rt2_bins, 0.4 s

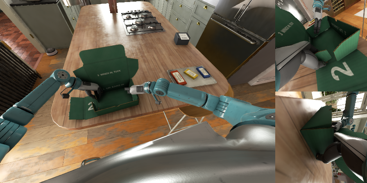R 472 -117 947, 64 2 -76, 14 98 14, 22, tips 16 37 121, 21 70 125, 4 78 124. L 494 116 936, -17 -4 -98, -14 99 -2, 0, tips 14 -39 124, 20 -52 125, 4 -52 123. Base. Head -18 55. Camera 99 -23 1475, 55 -18 -82, -31 -95 0

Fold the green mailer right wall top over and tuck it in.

0 128 128 128 128 128 129 255 127 123 132 129 132 129 128 128 129 128 128 128 128 128 128 254 128 128 128 128 128 128 128 128 128 128 128 128 128 128
